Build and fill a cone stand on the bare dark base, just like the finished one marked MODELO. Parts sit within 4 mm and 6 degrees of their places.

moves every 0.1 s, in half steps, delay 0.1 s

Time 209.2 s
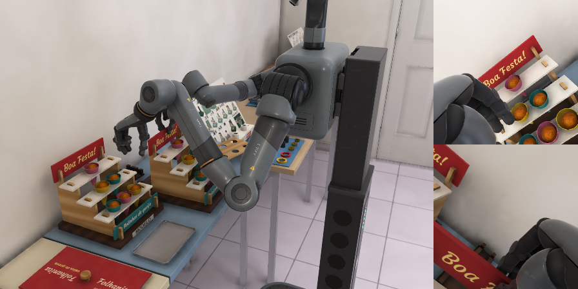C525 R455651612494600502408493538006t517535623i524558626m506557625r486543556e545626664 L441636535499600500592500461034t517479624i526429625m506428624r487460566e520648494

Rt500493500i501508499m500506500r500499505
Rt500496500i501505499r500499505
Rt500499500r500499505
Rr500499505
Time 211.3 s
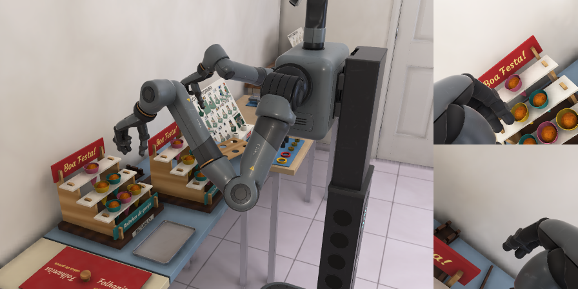C525 R479636646497600501408497539096t517488622i529604624m506606624r487540566e575623686 L441636535499600500592500461034t517479624i526429625m506428624r487460566e520649494

R570498580501500496500
R569498578501500496500
R566500570499502496500
R558502558
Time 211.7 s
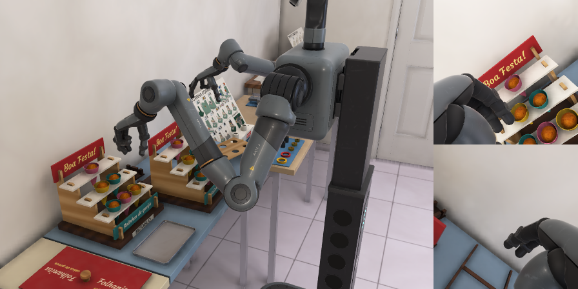C525 R494635662499600500408499539096t517487622i529606623m506607625r487540566e597619691 L441636535499600500592500461034t517479624i526429625m506428624r487460566e520649494

R546502548
R533502535
R520502523
R510502511
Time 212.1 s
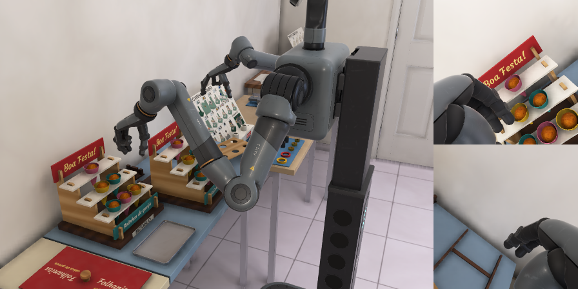C525 R503636672500600500408500540096t517487622i529606623m506607625r487540566e609617690 L441636535499600500592501461034t517479624i526429625m506428624r487460566e520649494

hold
hold
hold
hold
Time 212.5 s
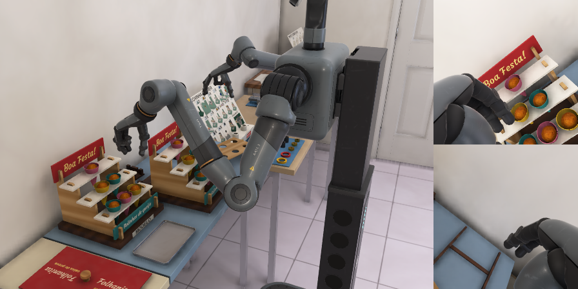C525 R504636673500600500408500540096t517487622i529606623m506607625r487540566e609617690 L441636535499600500592500461034t517479624i526429625m506428624r487460566e520649494

hold
hold
hold
hold
